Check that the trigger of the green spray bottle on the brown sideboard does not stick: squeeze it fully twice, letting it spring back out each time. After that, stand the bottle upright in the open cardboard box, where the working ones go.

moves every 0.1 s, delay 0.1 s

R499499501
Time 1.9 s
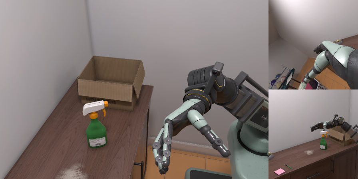C537 R526596316519514403402503481096t515488623i521606624m504606625r487607622e561607380

R497501506
R493503514501500501500
R487507526502500502500
R480510537504500503500
R474513548505500504500
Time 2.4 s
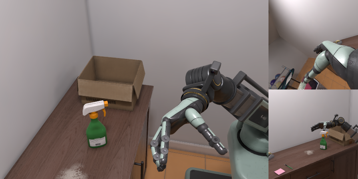C537 R524597318519515403402502481096t515488623i521606624m504606625r487607622e560608382

R469516557506500505500
R466518563506500506500
R464519567507500506500
R464519568507501507500
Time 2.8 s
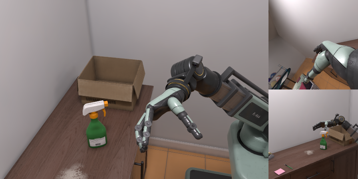C537 R516602334518521404402499481096t515488623i521606624m504606625r487607622e553610394

R463520568507501507500
R463520568507501507500
R463521568508500507500
R463521568508500507500
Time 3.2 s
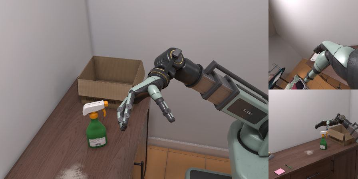C537 R506607351516528405402494482096t515488623i521606624m504606625r487607622e544612409

R463521568508500507500
R463521568508501507500
R463521568508501507500
R464522567509501507500
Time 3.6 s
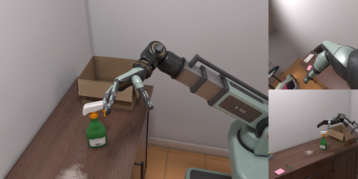C537 R493615374513537408403487481096t515488623i521606624m504606625r487607622e535615425

R464522567509500507500
R464522566509500508500
R463522566510500508500
R463523565510501508500
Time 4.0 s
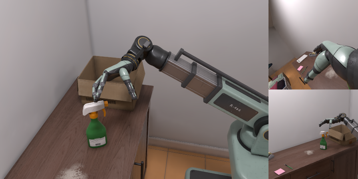C537 R482622394509546412404481480096t515488623i521606624m504606625r487607622e525617440

R464523564510501508500
R466523560510501509500
R469522555510500509500
R473521547509500508500
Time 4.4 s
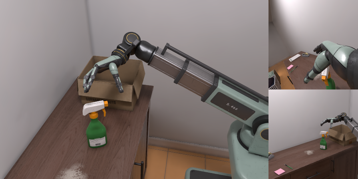C537 R472629411505554416405475479096t515488623i521606624m504606625r487607622e515620455

R477520540509500507500
R481519530508501507500
R485517521508501506500
R489513513506501505500
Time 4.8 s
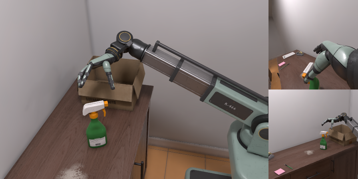C537 R463636427499563422408469476096t515488623i521606624m504606625r487607622e509623466

hold
R497504504
hold
hold
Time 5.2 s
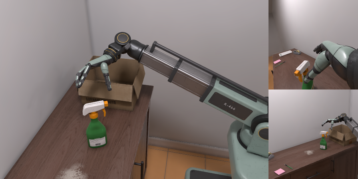C537 R460640430496566425409466475096t515488623i521606624m504606625r487607622e507625467

hold
R500506495
R500513489500502500500
R500523482
R500529476500503500500
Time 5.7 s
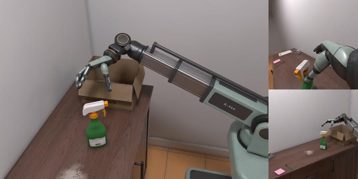C537 R460641429495566425409466475096t515488623i521606624m504606625r487607622e507626466

R499531473500503500500
R498530473
R498525475
R498522478
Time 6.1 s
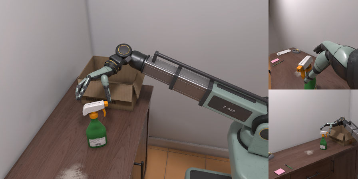C537 R460649423493566426409466478096t515488623i521606624m504606625r487607622e509634459

R498517482
R498512486
R499508492
hold
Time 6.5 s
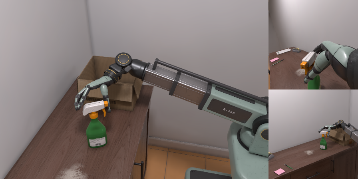C537 R459656415493566426408466479096t515488623i521606624m504606625r487607622e510639454

hold
hold
hold
R499500500500501501500t500503501i500497501m500497500r500497500
R499500500499501502500t500507501i500493501m500493500r500493500
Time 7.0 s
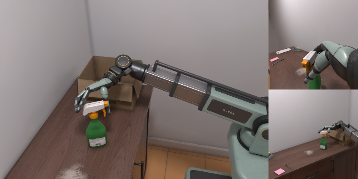C537 R459657414493567426408466479096t515488623i521606624m504606625r487607622e510640453

R499500500499500503500t500509501i500491501m500490500r500491500
R499500500499500503500t500502501i500491500m500490500r500490500
R499500500499500503500t500498500i500491500m500490500r500490500
R499501500500500503500i500502500m500490500r500489500
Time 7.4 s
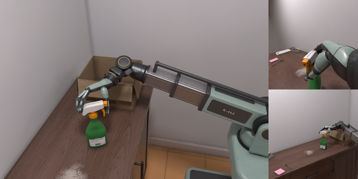C537 R459657414491566425409464479087t515493624i521596625m504596625r488596622e510641453

R499501500500500503500m500489500r500490500
R499501500t499515503i500493500m500499500r500498500
R499501500499500502500t499528503i500483500m500497499
Rt500538502i499479500m500493499
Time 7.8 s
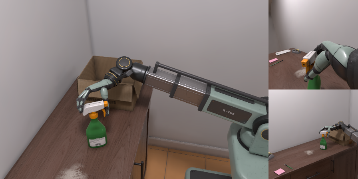C537 R459658414489565425410461479083t516493625i521592626m504591626r488586622e510642453

Rt501533501m500490499
Rt504527500i499480499m500488499r500499500
Rt506524499i499479499m500487499r500498500
Rm500488499
Rt506526499i499481499
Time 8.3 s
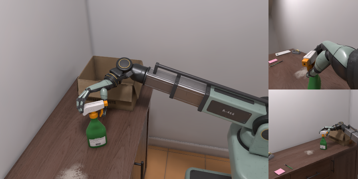C537 R458658414488564424411459480071t512503626i521589626m504588625r488586622e511643453

hold
hold
R501499501t507526500m500490499
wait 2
R500498501501500498500t503513501i499491500m500495500
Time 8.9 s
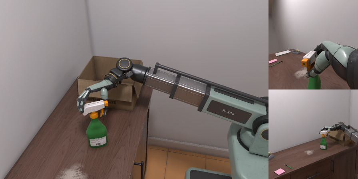C537 R458658414487564424411459480071t514502626i521588626m504587625r488585622e511643453

R501498501501500497500t499500500i501500500m500501500
R501498501501500496500t499500500i500501500r500501500
R501498501501500495500t499503501
R500498501501500495500t499506501i500499500m500499500r500502500
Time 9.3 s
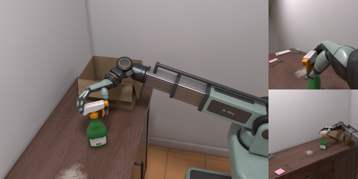C537 R459658414489565425410461479082t514494624i521592625m504591625r488585622e511642453

R500498501501500496500t499507502m500499500r500502500
R500498501t499505502i500502501m500502500r500506500
Rt501500500i500507501m500510500r500512500
Rt501497499i500511499m500514499r500514500
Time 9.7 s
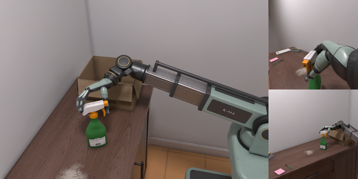C537 R459657414492566426409465479085t513494625i521594625m504593625r487589622e510640453

Rt502495499i500508498m500510500r500511500
Rt502495499i500503499m500502500
Rt501497499i499500500
Rt500505501i500499500r500499500
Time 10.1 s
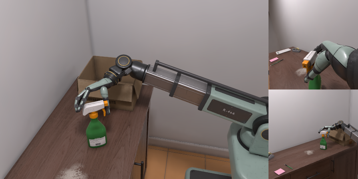C537 R459657414492566426409466479096t515488623i521604625m504605625r487604622e510640453

R500500500500500501500t500509501i500495500m500496500r500495500
R500500500499500502500t500511501i500492500m500493500r500492500
R499501500499500503500t500501500i500491500m500491500r500490500
R498501500499500503500i500499500m500490500r500490500
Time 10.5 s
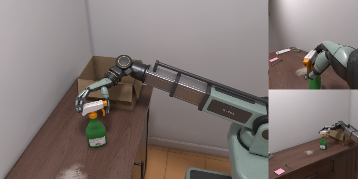C537 R459657414491566426409464479087t516496624i521597625m504599625r487597622e510640453

R498501500499500504500m500489500r500490500
Ri500503500m500489500r500490500
R499501500499500503500t499510502i500495501m500501500r500499500
Rt499524503i500488501m500498500
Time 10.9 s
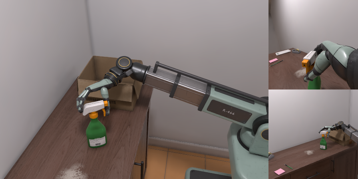C537 R459657414489565425410461479088t517491623i521597625m504590626r488584622e510642453

Rt499536501i500482500m500494499
Rt500536500i499482500m500489499
Ri499481500m500487499
Rt505527498i499480500m500486499r500498500
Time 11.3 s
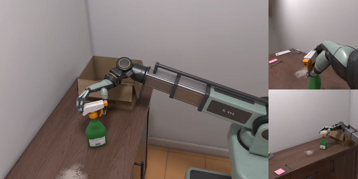C537 R458658414488564424411460480071t512505626i521591625m504590625r487588622e511643453

Rt504520499i499485500m500490499r500499500
R500499501501500498500t501507500i500495500m500497499
R501498501501500497500t500501500i500501500m500501500r500501500
R501498501501500496500t500501501i500502500m500502500r500502500
